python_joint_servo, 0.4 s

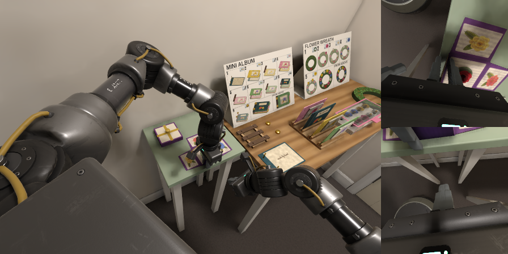R joints 53 3 -74 82 -56 -31 -114, 478 133 -7, 14 54 -83, 97 -25 -1, 0. L joints 87 33 -116 105 -64 -9 136, 474 250 13, 0 0 -100, 41 91 1, 16. Torso joints 727. Base. Head 38 46. Camera 113 50 644, 55 43 -72, 62 -79 0
right.servo_j([0.917, 0.056, -1.298, 1.430, -0.976, -0.543, -1.984])
right.gripper.move(0.000)
left.servo_j([1.523, 0.581, -2.019, 1.836, -1.122, -0.164, 2.373])
left.gripper.move(0.016)
torso.move(0.727)
base.move(0.000, 0.000, 0.000)
head.move(0.666, 0.801)

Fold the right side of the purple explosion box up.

right.servo_j([0.918, 0.055, -1.298, 1.428, -0.977, -0.542, -1.984])
left.servo_j([1.535, 0.591, -2.043, 1.816, -1.097, -0.140, 2.343])
left.gripper.move(0.000)
